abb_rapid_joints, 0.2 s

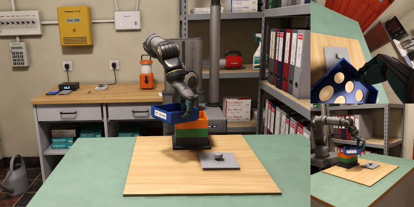R joints 55 44 72 80 -31 57 -23, 564 -30 174, -9 -9 -99, 82 55 -13, 0, tips 13 34 105, 18 43 106, 2 44 104. Torso joints 516. Base. Camera 1548 -87 467, -97 -4 -25, -4 100 -3
MoveAbsJ [55.5,44.2,71.6,80.0,-31.4,56.7,-23.4], vmax, fine, tool0;
g_MoveTo 0.0;
Set_thumb [12.8,33.6,104.8];
Set_index [18.1,42.9,105.7];
Set_middle [2.4,43.8,104.3];
Set_torso [515.8];
Set_base [0.0,0.0,0.0];

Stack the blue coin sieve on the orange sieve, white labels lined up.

MoveAbsJ [59.8,28.2,65.9,93.6,-30.1,45.1,4.4], vmax, fine, tool0;
Set_thumb [18.5,65.5,87.6];
Set_index [15.2,21.6,94.5];
Set_middle [3.8,35.5,100.0];
Set_base [0.1,0.0,0.0];
